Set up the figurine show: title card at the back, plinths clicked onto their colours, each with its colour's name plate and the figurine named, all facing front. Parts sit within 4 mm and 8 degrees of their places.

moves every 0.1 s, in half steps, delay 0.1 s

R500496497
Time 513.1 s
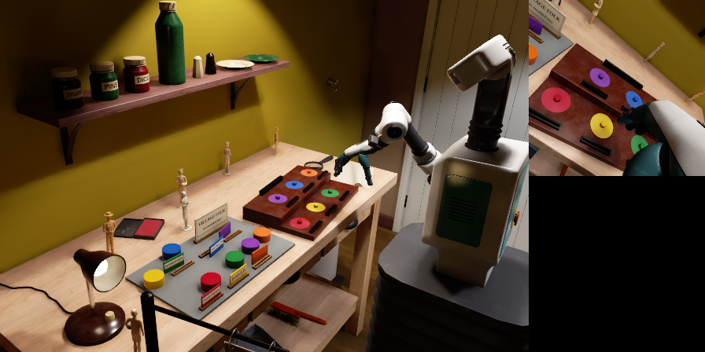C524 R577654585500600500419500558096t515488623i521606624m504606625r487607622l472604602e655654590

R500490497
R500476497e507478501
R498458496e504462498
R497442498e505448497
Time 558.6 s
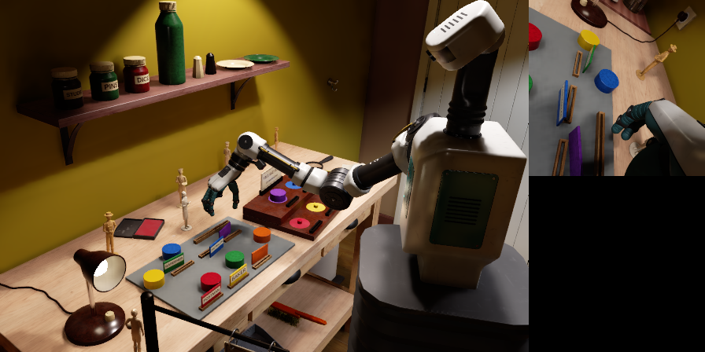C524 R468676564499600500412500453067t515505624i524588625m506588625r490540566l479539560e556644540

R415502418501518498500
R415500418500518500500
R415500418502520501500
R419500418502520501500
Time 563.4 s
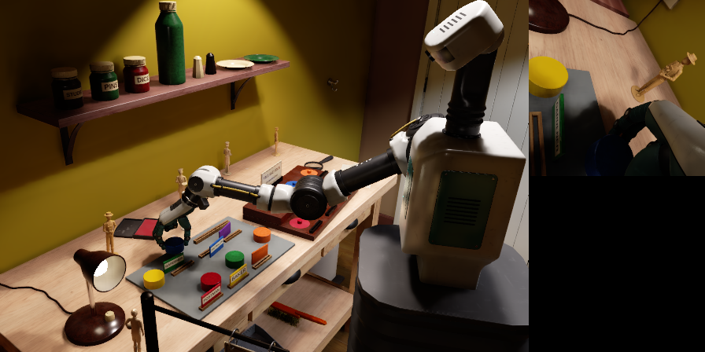C524 R441686540500600500401500484048t515514625i525577626m506577625r490541557l478541552e540641516

R579456580500542500500
R581458582500542500500
R579458580501542498500
R579458580501542498500
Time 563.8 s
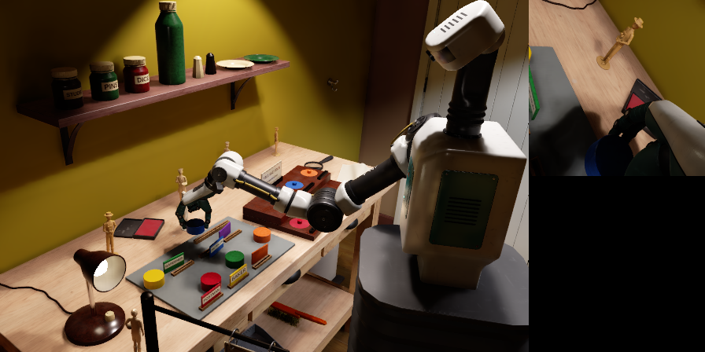C524 R456679555499600500401499512048t515514625i525577626m506577625r490542556l478542551e552651523

R579458580500542500500
R581458582500542500500
R582460583501542498500
R581460582501542498500
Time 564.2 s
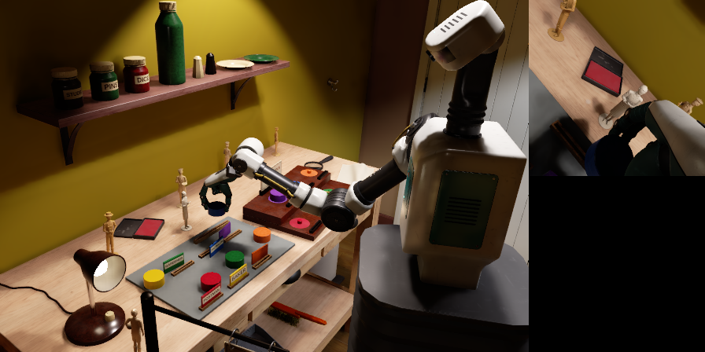C524 R472671571499600500408499539048t515514625i525577626m506577625r490542556l478542551e563654533

R579460580501544498500
R578458582500544500500
R579458580500542500500
R581458582500542500500
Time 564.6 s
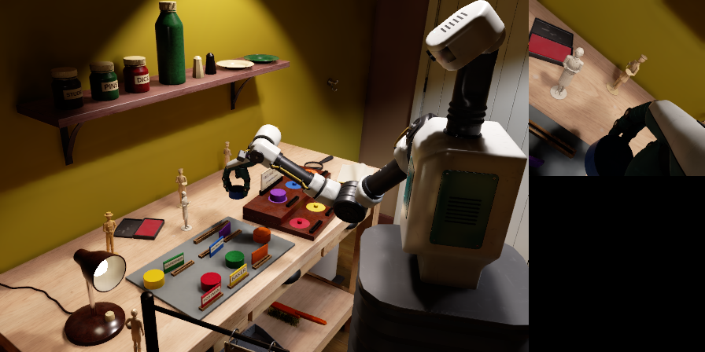C524 R487664588499600500423500564048t515514625i525577626m506577625r490542556l478542551e574651546

R581458582500542500500
R581458582501542498500t504533492i497482496m500485496r500501499
R579458580501542498500
R579458580500542500500
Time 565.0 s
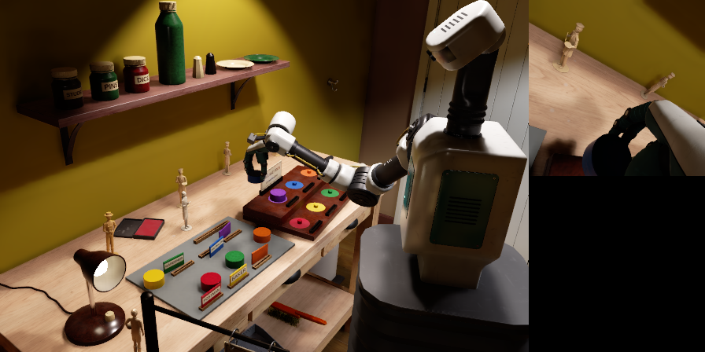C524 R502657604500600500443500582047t515514625i524577626m506575625r490542556l478542551e585644559

R581458582500542500500
R581458582501542498500
R581458582501542498500
R578460579500542500500
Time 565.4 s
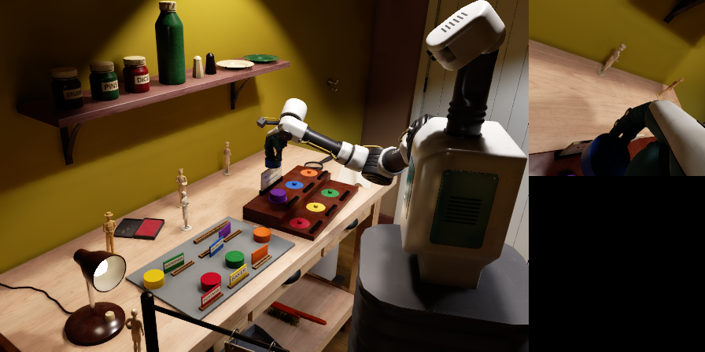C524 R517650620500600500469500595047t516514625i524577626m506575625r490543556l478542551e597631570

R573460573500540500500
R565464564500536500500
R548472548501526498500
R534480532501518498500
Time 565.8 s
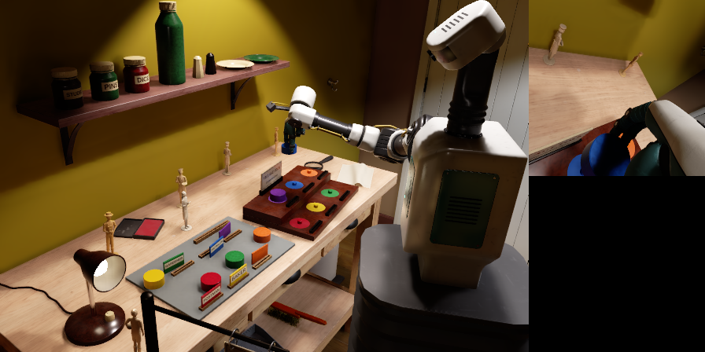C524 R531644634500600500494500600047t516514625i524577626m506575625r490543556l478542551e604619576

R519488515
hold
hold
hold
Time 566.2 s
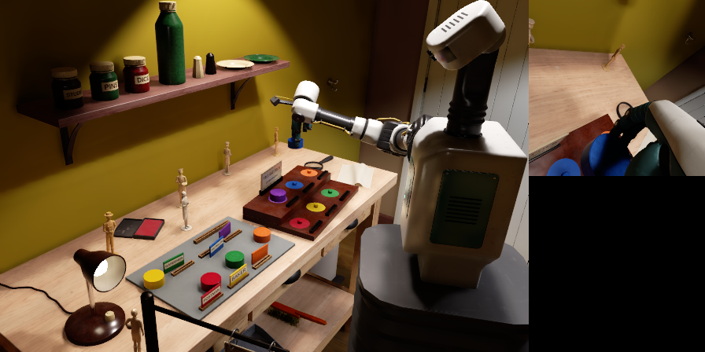C524 R534642638500600500499500600047t516514625i524577626m506575625r490543556l478542551e605617577

hold
R500516497
R501538498500500503500
R502568497
R504586498503500502500
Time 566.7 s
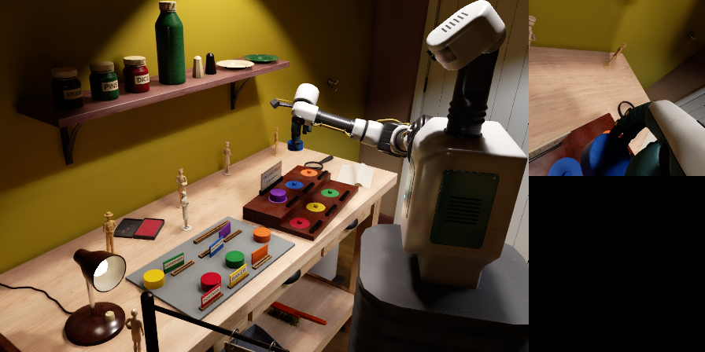C524 R534647638500600500499500600047t516514625i524577626m506575625r490543556l478542551e607618577

R505604497503500502500
R504606498
R502594497500500503500
R501578496500500503500
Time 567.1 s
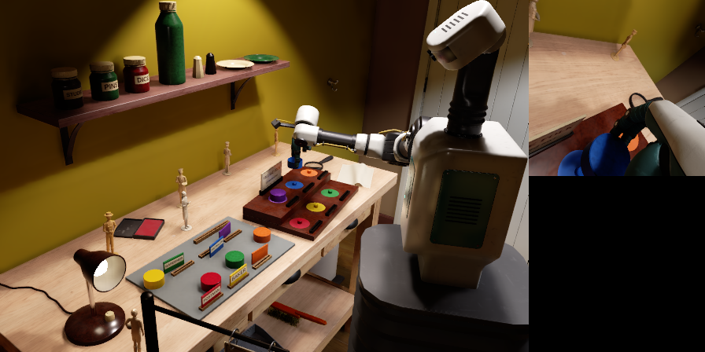C524 R535667638498600501499499600047t516514625i524577626m506575625r490543556l478542551e607629571

R502550497
R502530497
R501512498
R500502497
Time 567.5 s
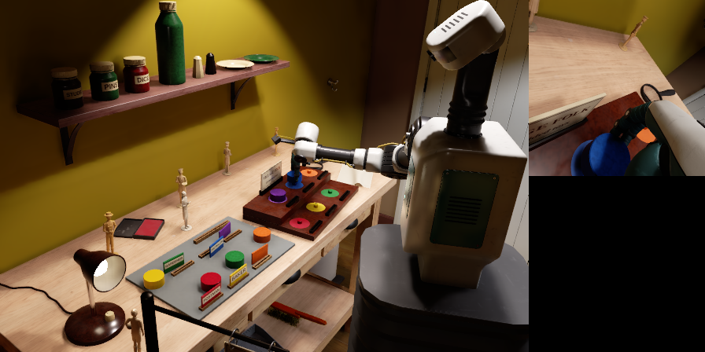C524 R535677638497600501499499600047t516514625i524577626m506575625r490543556l478542551e606634569

hold
Rt502533491m500488497
hold
R501496498
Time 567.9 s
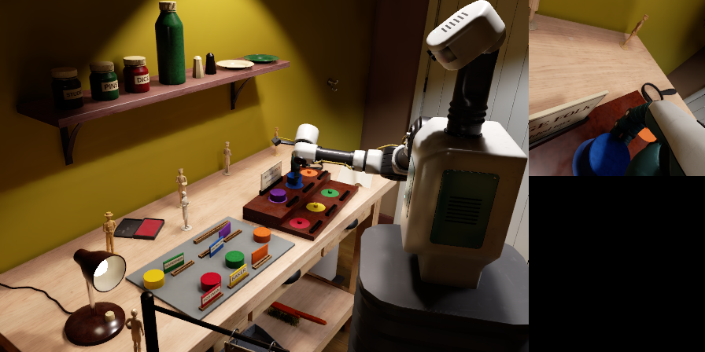C524 R535677638497600502499498600047t516514624i524578626m506575625r490543556l478542551e606634569

R501498498
R504500498503500500500
R502504497
R501504498
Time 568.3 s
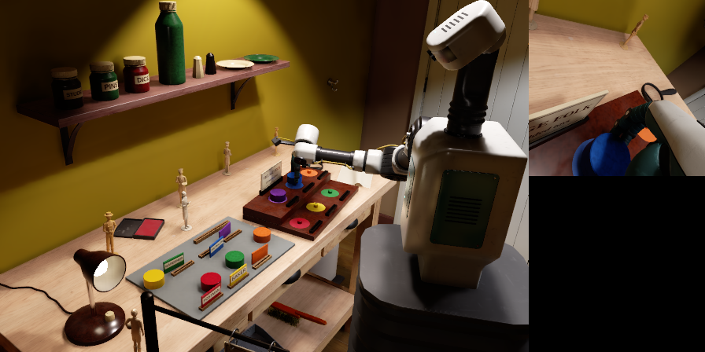C524 R535678638497600502499498600047t516515624i524578626m506576625r490543556l478542551e607634568

R500506497
R500504497
hold
hold
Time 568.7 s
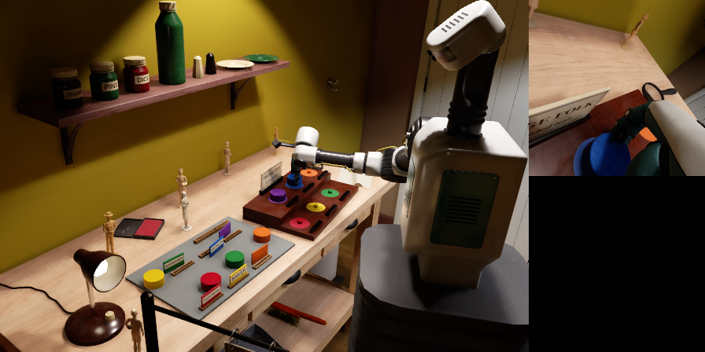C524 R535680638497600503499497600047t516515624i524578626m506576625r490543556l478542551e606635568

hold
hold
R501496498497502500500
hold
R501500498
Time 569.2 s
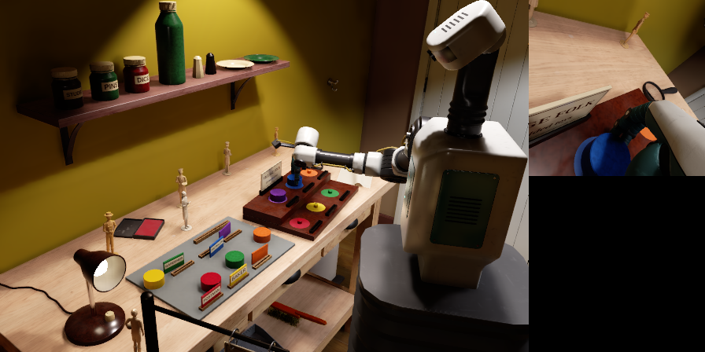C524 R535680638497600501500499600047t516515624i524578626m506576625r490543556l478542551e606635568

R500504497
R500508497
R500508497
R500508497
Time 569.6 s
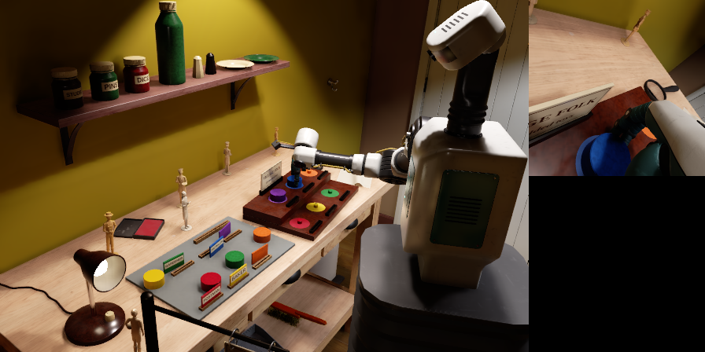C524 R535681638497600502500498600047t515515624i524578625m506576625r490543556l478542551e605636567

R501512498
R501518498
R502522497
R501526496
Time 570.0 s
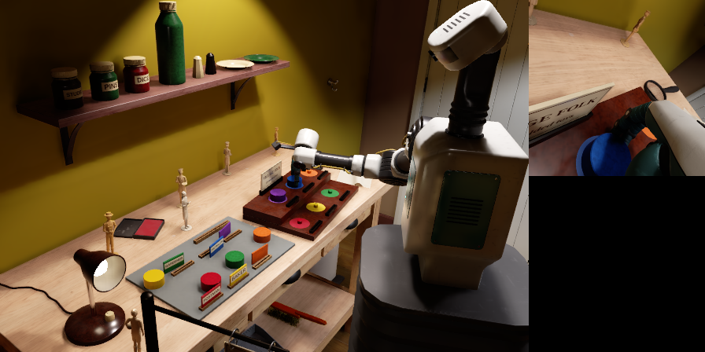C524 R535681638497600502500498600047t515514624i524577625m506575625r490543556l478542551e605637567

R501530496
R501534496t502533492i498483497m499486496
R502538497
R502538497
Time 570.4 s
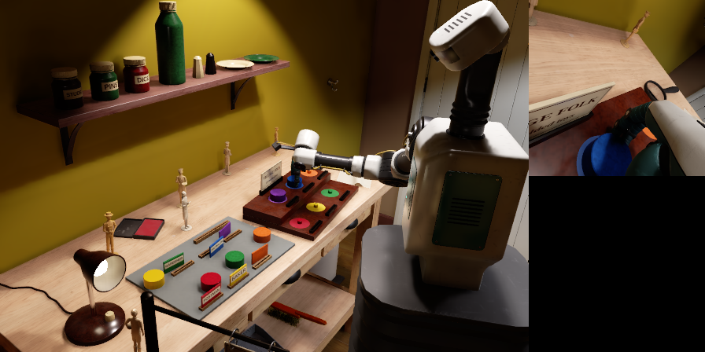C524 R535682638496600503500497600047t514514624i523577625m505575624r490543556l478542551e604638566

hold
R496500502500500500500
hold
hold
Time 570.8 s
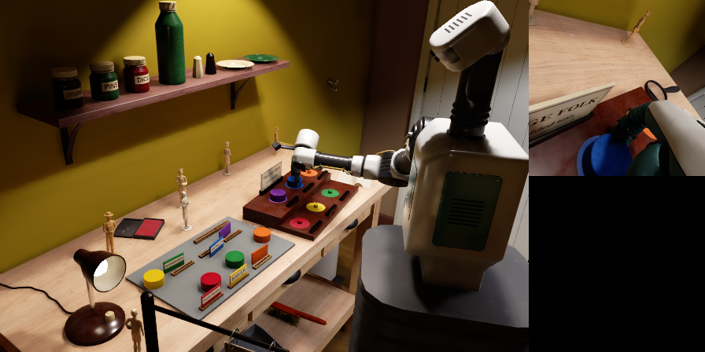C524 R535682638496600502500498600047t513512624i523575625m505574624r490543556l478542551e604637567

hold
Rt504535492i499486497m501489497
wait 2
R497498500
R498492499
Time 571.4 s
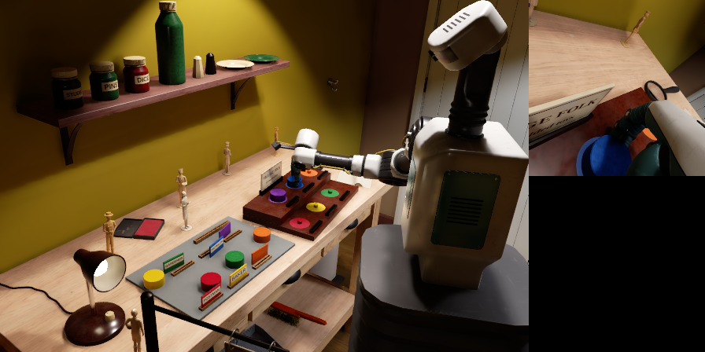C524 R535682638496600502500498600047t514512624i523575625m506574625r490543556l478542551e604637567

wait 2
R500496497500500500500
hold
Rt505535492m500488496
hold
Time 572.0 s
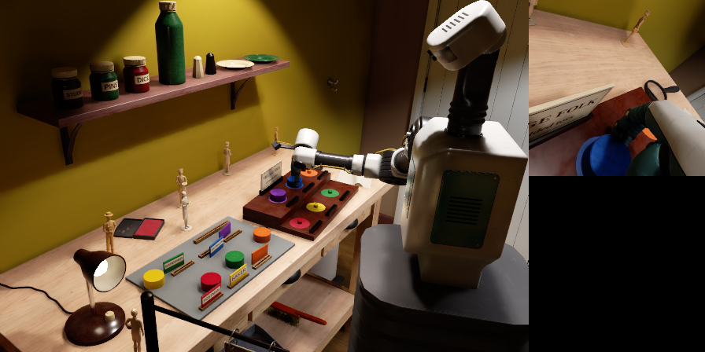C524 R535681638497600502500498600047t514513624i524576625m506574625r490543556l478542551e605637567

hold
R500496497
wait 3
Rt503523496i499490498m500491497
Rt501505500i500498500m500498500
Rt500498500i500501500m500501500
Rt500497500i500503500m500503500
Rt500495500i500506500m500507500r500500501l500500501
Rt501492500i500511500m500513500r500499504l501498503
Rt501494500i500508500m500510500r501497505l501497504
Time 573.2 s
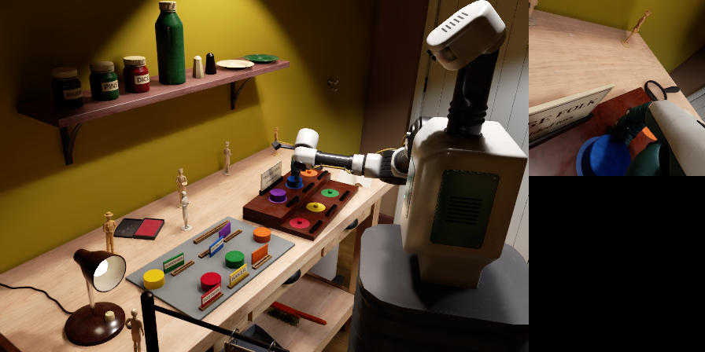C524 R535681638497600502500498600057t514508624i524581625m506580625r490543556l478542551e605636567

Rt501498500r500498506l500499503
Rt500501500r500499503l500500502
Rt500502500r500500502l500500502
Rr500500502
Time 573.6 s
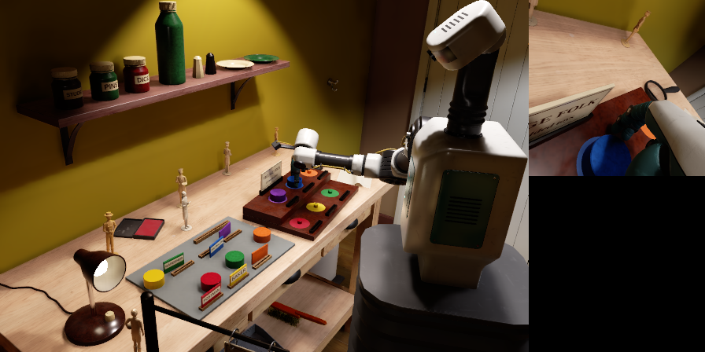C524 R535681638497600502500498600068t515505624i524588625m506588625r490540562l478540556e605636567

Rl500500502
R500492497r500500502
R498480499r500500502l501500502
R495464493r500500502
R489450476503496500500
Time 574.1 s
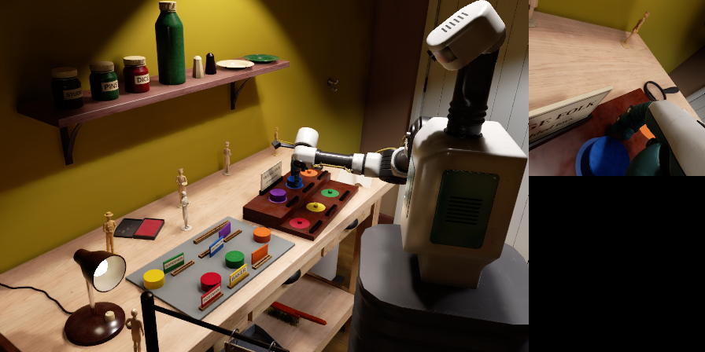C524 R534679638497600502500498600067t515505624i524588625m506588625r490540565l479540558e605635568

R480448448501494498500l500500501
R469458420498492499500
R461474401498492499500
R457486393498490499500
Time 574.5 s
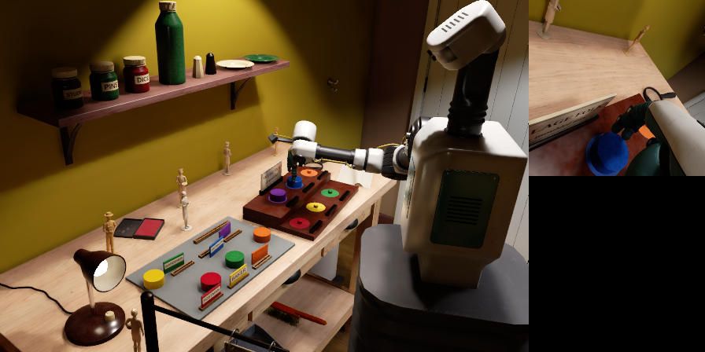C524 R529671625497600502495498600067t515506624i524588625m506588625r490540566l478540559e607635568

R457492393498490499500
R456494391498490499500
R456494391498490499500
R457494393500490497500
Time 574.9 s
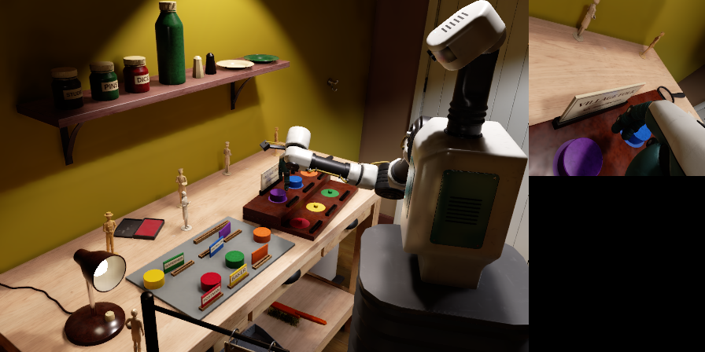C524 R521670605497600502489498599067t515506624i524588625m506588625r490540566l478540559e599648557

R459494391500490497500
R457494390498490499500
R457494390498490499500
R456492391498490499500
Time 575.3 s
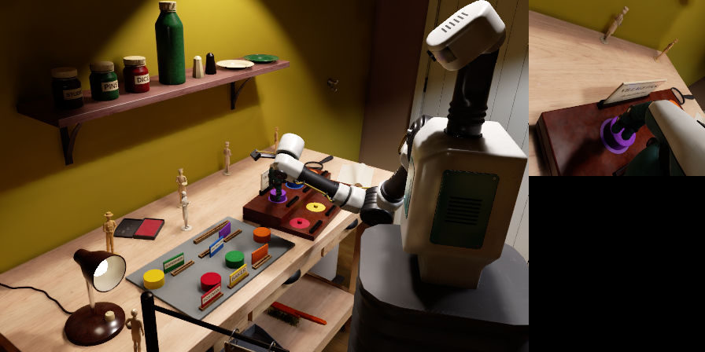C524 R513669584498600501482499598067t515506624i524588625m506588625r490540566l478540559e585660538

R458494395500490497500
R461494403500492497500
R469496417498494499500
R479496440498494499500
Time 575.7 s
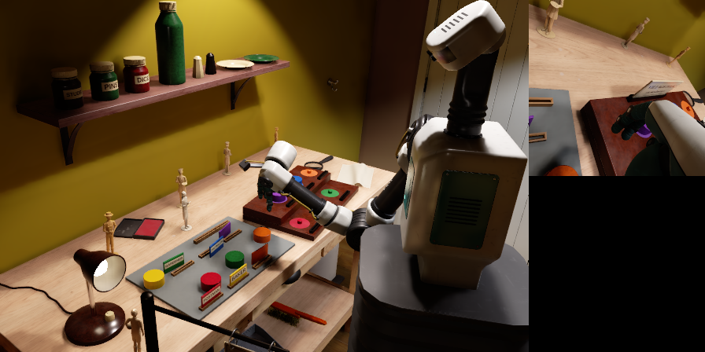C524 R505668565500600501477499597067t515506624i524588625m506588625r490540566l478540559e573665517

R487496462
R495496481
hold
hold
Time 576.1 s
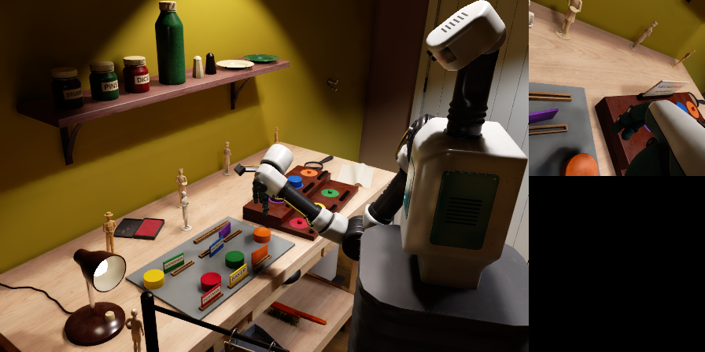C524 R503668561500600500475500597067t515506624i524588625m506588625r490540566l478540559e571665511

R500516497
R501538496
R502568497
R504586498
